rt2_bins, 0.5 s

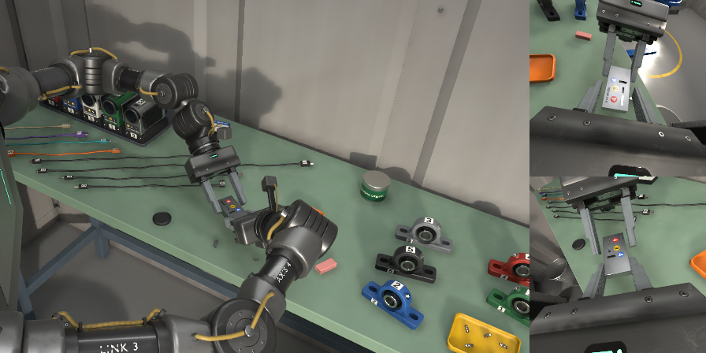R 549 143 927, -23 81 -54, 96 27 -1, 40. L 537 186 936, 23 -80 -55, -96 -28 1, 52. Camera 304 -670 1728, 26 73 -62, 96 -29 7

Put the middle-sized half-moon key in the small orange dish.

0 128 128 128 128 128 128 255 128 131 138 129 129 128 132
